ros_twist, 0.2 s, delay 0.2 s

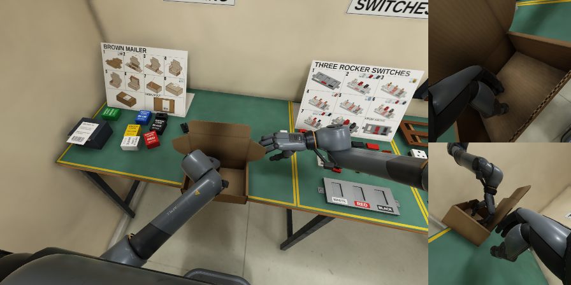R 548 -108 928, 2 47 -88, -7 88 47, 32, tips 17 22 123, 26 71 125, 6 71 125, -15 72 121. L 463 86 841, -15 7 -99, -97 19 16, 28, tips 17 -23 124, 25 -65 123, 6 -69 124, -15 -72 121. Base. Head 10 52. Camera 120 13 1515, 61 11 -79, 17 -98 0

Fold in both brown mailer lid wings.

right_twist: {linear: {x: -0.085, y: 0.045, z: -0.004}, angular: {x: 0.03, y: 0.00, z: -0.58}}
right_gripper: {position: 0.032}
right_thumb: {thumb_x: 0.000, thumb_y: 0.000, thumb_z: 0.000}
right_index: {index_x: 0.000, index_y: 0.000, index_z: 0.000}
right_middle: {middle_x: 0.000, middle_y: 0.000, middle_z: 0.000}
right_ring: {ring_x: 0.000, ring_y: 0.000, ring_z: 0.000}
left_twist: {linear: {x: 0.000, y: 0.000, z: 0.000}, angular: {x: 0.00, y: 0.00, z: 0.00}}
left_gripper: {position: 0.042}
left_thumb: {thumb_x: 0.000, thumb_y: 0.000, thumb_z: 0.000}
left_index: {index_x: 0.000, index_y: -0.011, index_z: 0.000}
left_middle: {middle_x: 0.000, middle_y: 0.000, middle_z: 0.000}
left_ring: {ring_x: 0.000, ring_y: 0.000, ring_z: 0.000}
cmd_vel: {linear: {x: 0.000, y: 0.000}, angular: {z: 0.00}}
head: {pan: 0.00, tilt: 0.00}
